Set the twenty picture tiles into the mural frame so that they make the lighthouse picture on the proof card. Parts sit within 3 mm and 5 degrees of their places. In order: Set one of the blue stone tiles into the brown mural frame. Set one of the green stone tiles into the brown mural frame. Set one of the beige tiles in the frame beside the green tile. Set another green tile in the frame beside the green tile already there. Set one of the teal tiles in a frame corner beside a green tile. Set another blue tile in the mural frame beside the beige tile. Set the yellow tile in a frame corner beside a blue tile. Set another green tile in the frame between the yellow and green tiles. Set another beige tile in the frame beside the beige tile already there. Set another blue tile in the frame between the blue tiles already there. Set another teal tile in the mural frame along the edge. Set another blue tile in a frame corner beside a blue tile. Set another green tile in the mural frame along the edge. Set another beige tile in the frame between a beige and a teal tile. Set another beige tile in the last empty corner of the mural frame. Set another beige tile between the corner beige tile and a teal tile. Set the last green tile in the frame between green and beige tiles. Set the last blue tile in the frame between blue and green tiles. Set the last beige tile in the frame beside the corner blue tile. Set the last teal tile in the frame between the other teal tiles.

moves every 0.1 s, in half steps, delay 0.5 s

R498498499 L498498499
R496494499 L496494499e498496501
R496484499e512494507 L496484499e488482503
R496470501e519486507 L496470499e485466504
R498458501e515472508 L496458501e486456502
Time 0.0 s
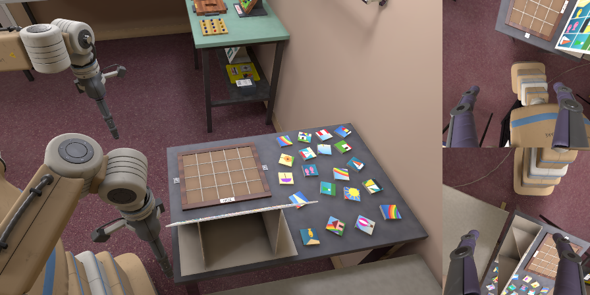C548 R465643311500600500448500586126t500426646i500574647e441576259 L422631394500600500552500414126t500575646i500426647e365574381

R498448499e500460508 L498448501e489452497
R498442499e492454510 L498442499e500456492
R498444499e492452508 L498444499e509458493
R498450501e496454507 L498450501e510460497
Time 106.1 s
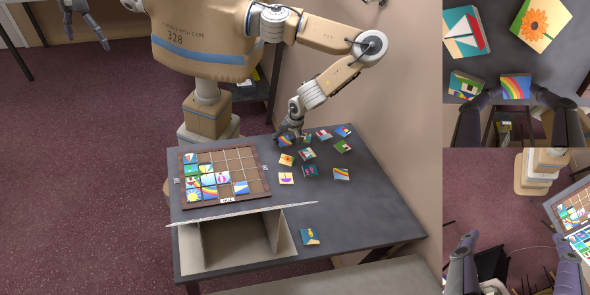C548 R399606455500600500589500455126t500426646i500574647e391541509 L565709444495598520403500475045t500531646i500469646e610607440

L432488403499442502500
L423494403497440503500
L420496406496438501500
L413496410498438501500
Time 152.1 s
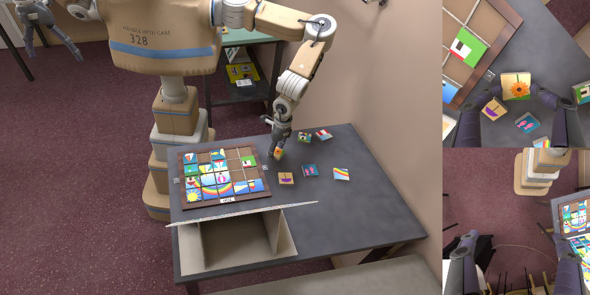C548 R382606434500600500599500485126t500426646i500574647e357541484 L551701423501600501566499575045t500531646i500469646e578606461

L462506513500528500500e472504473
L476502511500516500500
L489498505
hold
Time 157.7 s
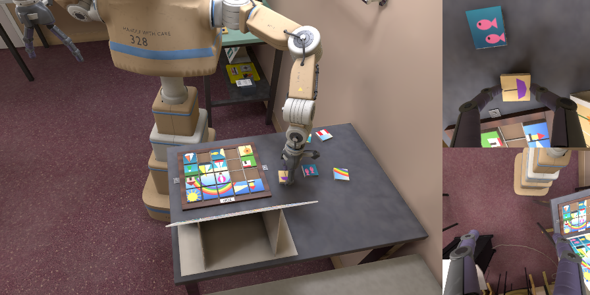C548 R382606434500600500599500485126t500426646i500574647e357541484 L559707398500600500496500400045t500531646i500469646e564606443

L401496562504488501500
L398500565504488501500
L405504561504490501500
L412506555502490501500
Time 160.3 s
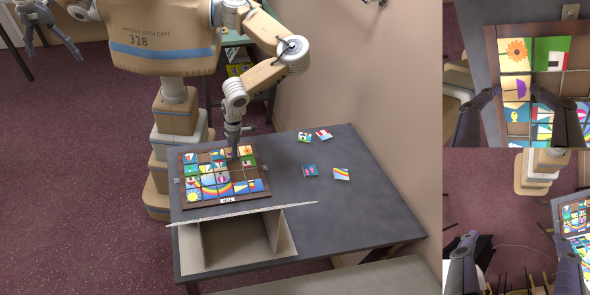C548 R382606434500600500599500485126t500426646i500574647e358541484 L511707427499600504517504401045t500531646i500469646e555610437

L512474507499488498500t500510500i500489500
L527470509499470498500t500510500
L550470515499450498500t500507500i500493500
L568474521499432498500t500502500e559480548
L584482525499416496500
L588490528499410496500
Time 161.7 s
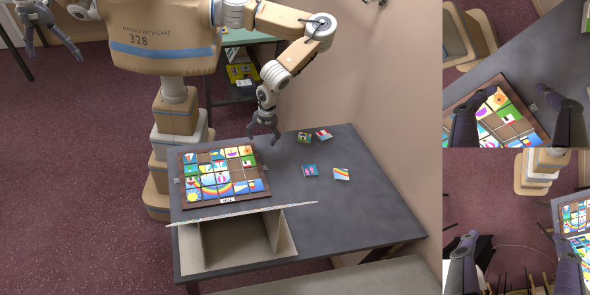C548 R382606434500600500599500485126t500426646i500574647e357541484 L543700436499600502596502472068t500543646i500458646e579605462

L588506526499410496500e506504552
L579512524499418496500e502508539
L564516520499434498500
L550518517498448499500
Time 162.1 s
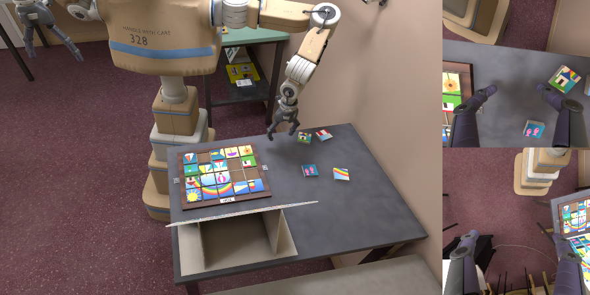C548 R382606434500600500599500485126t500426646i500574647e357541483 L563700442499600501592500540068t500543646i500458646e586605480

L533514514499466498500
L519508507499480498500
L507502502499490498500
hold
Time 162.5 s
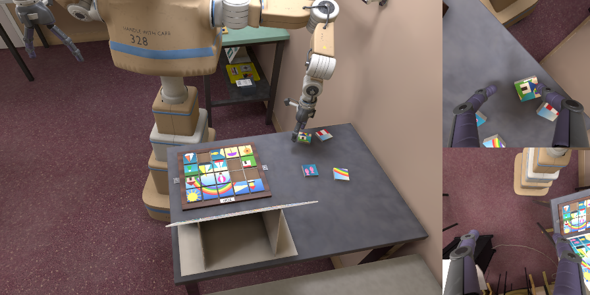C548 R382606434500600500599500485126t500426646i500574647e357541484 L581702447500600501550499586068t500543646i500458646e588606492

L499496502
hold
L499498502t500494500i500506500
L499514502t500488500i500512500
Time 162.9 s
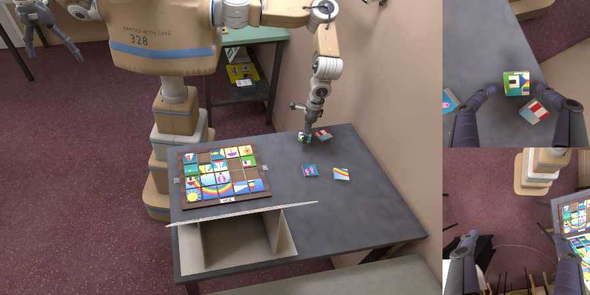C548 R382606434500600500599500485126t500426646i500574647e357541484 L587706449500600500529500596068t500543646i500458646e588606494

L499526504t500488500i500512500
L499520502t500488500i500512500
L498506501498498501500t500499500i500501500
L499498502t500496499i500506499
Lt500492498i500513497
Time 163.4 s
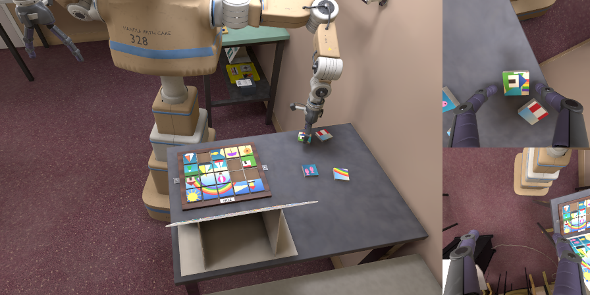C548 R382606434500600500599500485126t500426646i500574647e357541484 L588706449500600500529500596063t500540646i500460646e588606494

Lt500489497i500517496
L499496502
L499486502t500488497i500518496
L496474501500504500500
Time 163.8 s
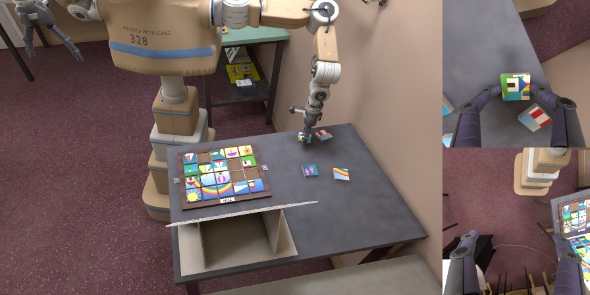C548 R382606434500600500599500485126t500426646i500574647e357541484 L588710449500600500528500596048t500532646i500467647e588606492

L484464496500514500500
L470462488500528500500
L450462476502550499500
L433468467502570499500
L418480458502584499500
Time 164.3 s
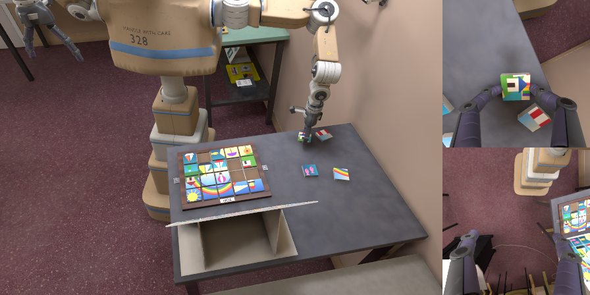C548 R382606434500600500599500485126t500426646i500574647e357541483 L588709449500600500528500596045t500531646i500469646e588606492

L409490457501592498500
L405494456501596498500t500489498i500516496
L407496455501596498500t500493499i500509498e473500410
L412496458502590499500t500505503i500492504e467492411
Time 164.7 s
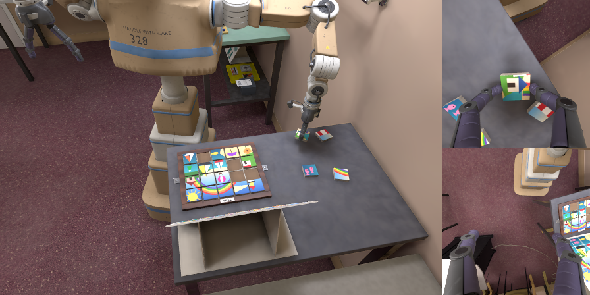C548 R382606434500600500599500485126t500426646i500574647e357541484 L582702446500600500547500588045t500531646i500469646e588605492

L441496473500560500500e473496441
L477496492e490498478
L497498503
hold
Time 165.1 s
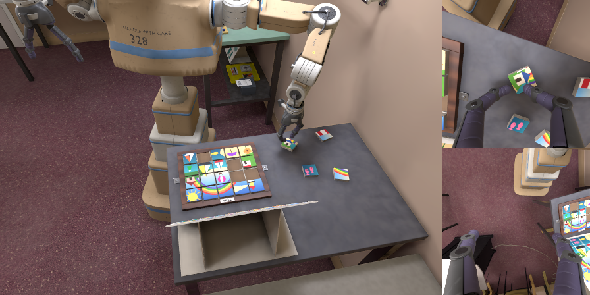C548 R382606434500600500599500485126t500426646i500574647e357541484 L564700436502600501591498541018t500519643i500485643e585605477

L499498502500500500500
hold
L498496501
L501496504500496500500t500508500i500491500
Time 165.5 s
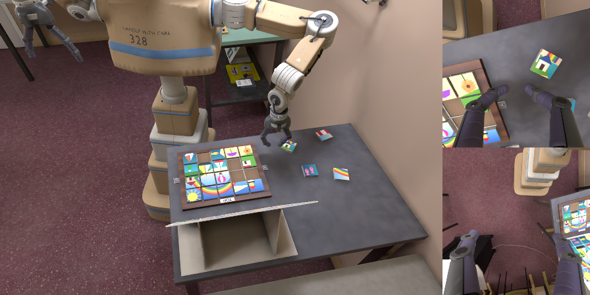C548 R382606434500600500599500485126t500426646i500574647e357541484 L552700430503600500600497499028t500523646i500479646e581605465

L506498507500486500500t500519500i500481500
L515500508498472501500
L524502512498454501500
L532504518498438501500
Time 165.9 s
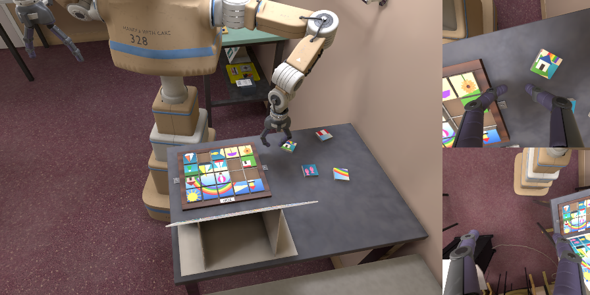C548 R382606434500600500599500485126t500426646i500574647e357541484 L552700430503600500600497499030t500524646i500477647e580605465

L537508521499430502500t500501500
L543510521499422502500
L541512520498424501500
L536512517498432501500
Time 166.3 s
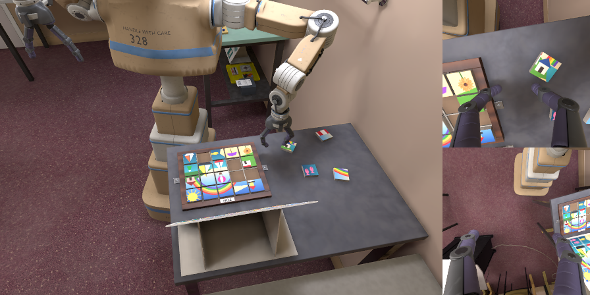C548 R382606434500600500599500485126t500426646i500574647e357541484 L554700431503600500600497509059t500539646i500464647e581605467

L529510515498444501500
L522506511498460501500
L513502509500474500500
L506500507500484500500
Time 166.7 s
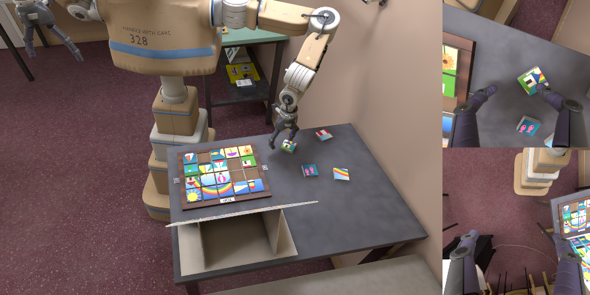C548 R382606434500600500599500485126t500426646i500574647e357541484 L561702435501600501583499556067t500542646i500459647e584606474

hold
hold
L501514504500496500500t500498500i500502500
L504528505500492500500t500488500i500512500
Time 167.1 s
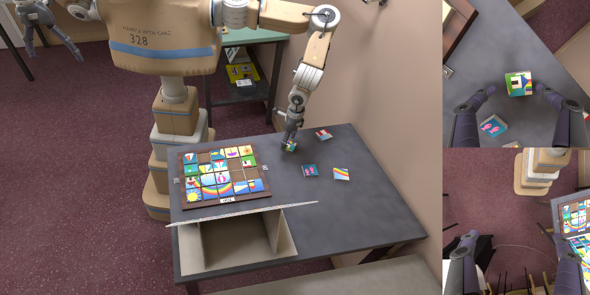C548 R382606434500600500599500485126t500426646i500574647e357541484 L568705437500600500554500584067t500543646i500459647e586606479

L501520504500494500500
L499506502t500488500i500512500
Lt500495500i500504500
L499496502t500496499i500506499
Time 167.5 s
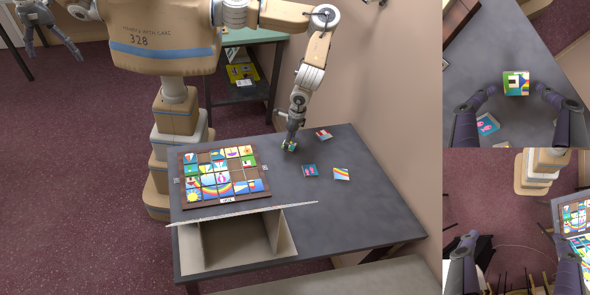C548 R382606434500600500599500485126t500426646i500574647e357541484 L569706438500600500547500588067t500543646i500459647e586606479

L499496502t500492498i500513497
L499494502t500490497i500517495
L499484502t500490497
L496474501500502500500t500488497i500518496
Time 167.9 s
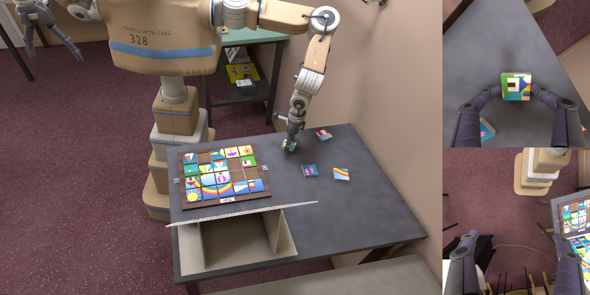C548 R382606434500600500599500485126t500426646i500574647e357541484 L570710438500600500544500590048t500532646i500468647e585607478

L489466497500512500500
L477464492500526500500
L462466483502546499500
L448468475501564498500
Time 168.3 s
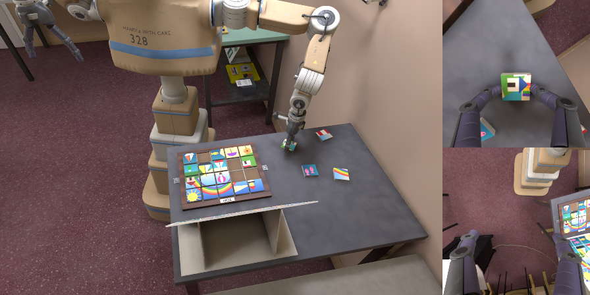C548 R382606434500600500599500485126t500426646i500574647e357541484 L570710438500600500544500590046t500531646i500469646e585607478

L438476469501578498500e482494443
L431488469501586498500e474496435
L429494468502592499500e468494430
L427496470502592499500e464494431
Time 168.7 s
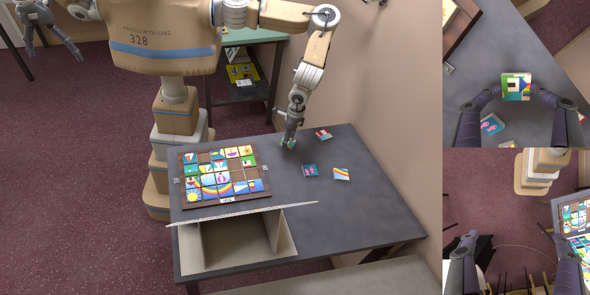C548 R382606434500600500599500485126t500426646i500574647e357541484 L567703437500600500555500583045t500531646i500469646e586606479

L429496468499590498500
L429496468499588498500
L429496468499588498500
L429496468498590499500
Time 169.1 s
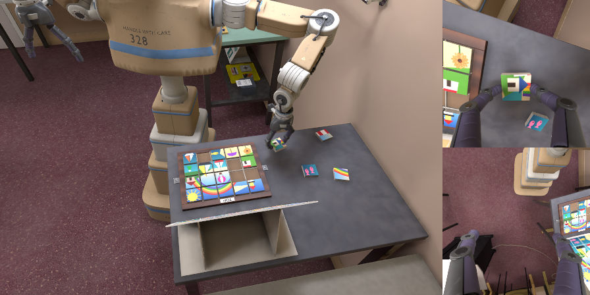C548 R382606434500600500599500485126t500426646i500574647e357541483 L554700430502600501592498539045t500531646i500469646e582605468

L429498470498590501500
L429500470498590501500e449494452
L434502470498586499500
L441504473498576499500
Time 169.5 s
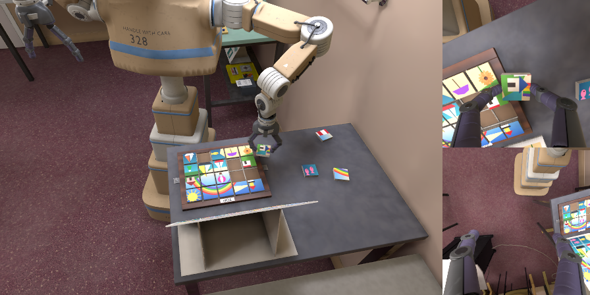C548 R382606434500600500599500485126t500426646i500574647e357541484 L539700423504600499597496475045t500531646i500469646e574604454

L449508479498564499500
L460508484498550501500
L475506490498534501500
L486502495498518501500
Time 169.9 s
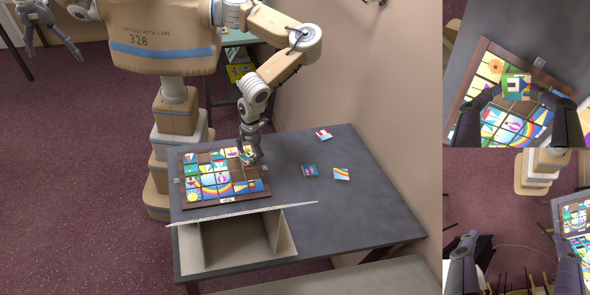C548 R382606434500600500599500485126t500426646i500574647e357541484 L525700415502600496561495421045t500531646i500469646e564604443

L492500500498508501500
hold
hold
L501496502500500500500
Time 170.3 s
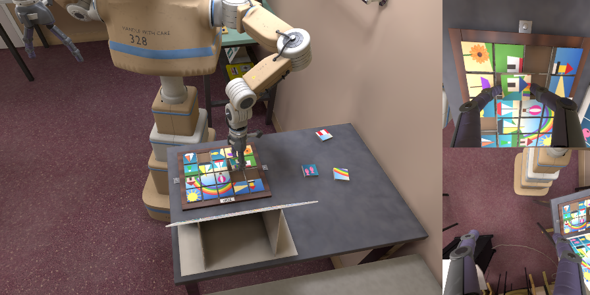C548 R382606434500600500599500485126t500426646i500574647e357541484 L515703410501600495522494403045t500531646i500469646e555605436

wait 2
L499504502500496500500
L499512502500494500500
L499514502
L499510502
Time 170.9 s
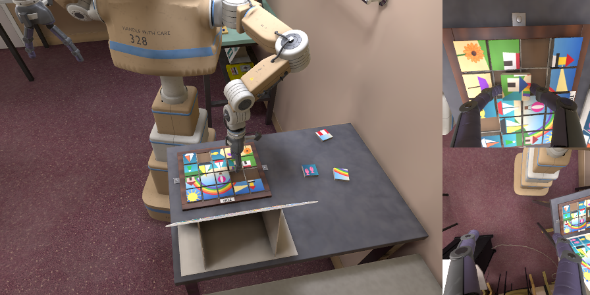C548 R382606434500600500599500485126t500426646i500574647e357541484 L514703410501600494516494402045t500531646i500469646e554605435

L499504502
L499500502
hold
L499498502
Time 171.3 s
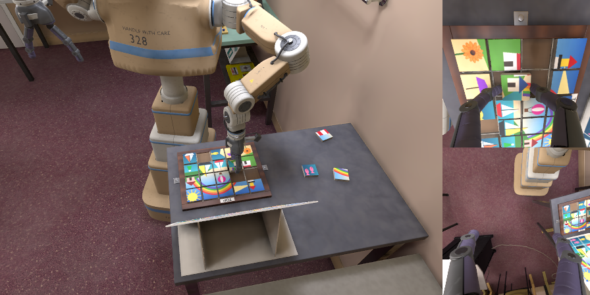C548 R382606434500600500599500485126t500426646i500574647e357541484 L514705410501600494519494402045t500531646i500469646e553606435

hold
hold
Lt500491498i500513497
L501496502502500499500t500497499i500505499
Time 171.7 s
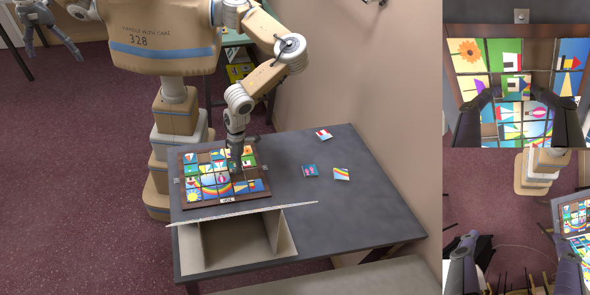C548 R382606434500600500599500485126t500426646i500574647e357541484 L514707410501600494519494402045t500531646i500469646e553607435

L502494499515502502500t500501500i500499500
L501494498528506505500t500503500i500497500
L501492496536506504500t500503500i500496500
L498488501535502505500
L496488509522500504500t500502500
L495494520
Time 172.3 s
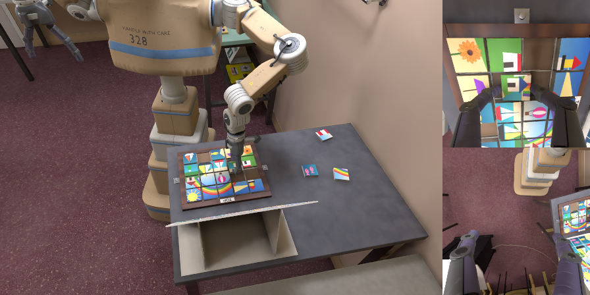C548 R382606434500600500599500485126t500426646i500574647e357541484 L514707410501600495519494402046t500531646i500469646e553607435

L496496524
L497498519
L499498513
L498498509
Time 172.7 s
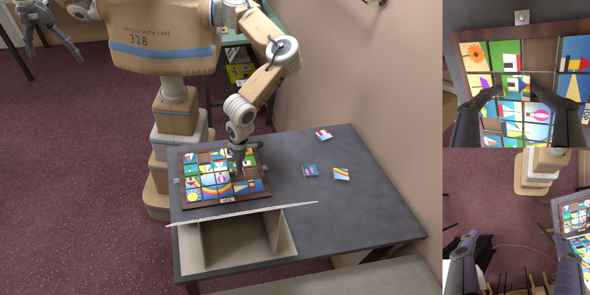C548 R382606434500600500599500485126t500426646i500574647e357541484 L514706410497598518516518403053t500535646i500465647e546607431

hold
hold
hold
L500486500t500507500i500493500
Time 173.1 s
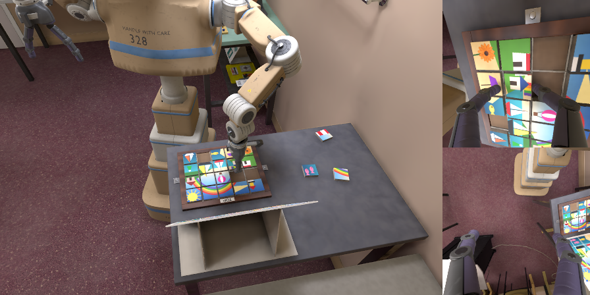C548 R382606434500600500599500485126t500426646i500574647e357541484 L513705413496598521516521403055t500536646i500465646e547607432

L503478497
L518476497498502499500
L541480497497504497500t500502500e517480508
L573482494495506495500i500499500e533480516
L599484489492510494500e543480528
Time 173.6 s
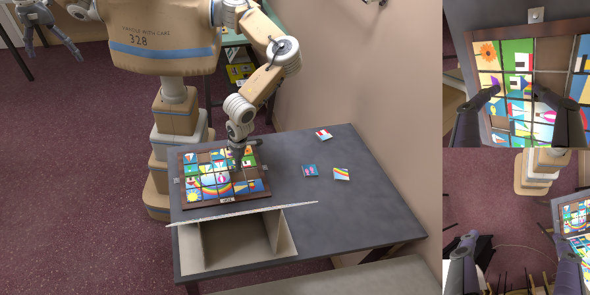C548 R382606434500600500599500485126t500426646i500574647e357541484 L513705414496598521516521404055t500536646i500465646e547608432

L621488487492512492500
L631494485491514490500
L637496485491514488500
L637496485489514489500
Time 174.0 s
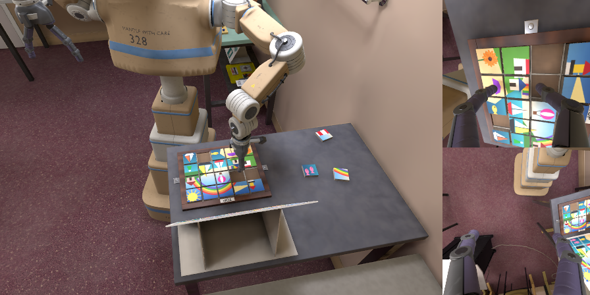C548 R382606434500600500599500485126t500426646i500574647e357541484 L518702413498598520515520403068t500542646i500458646e550604433

L637496485491514488500
L639498485491516488500
L635498486491516488500e522520521
L637500485491514488500e514526515
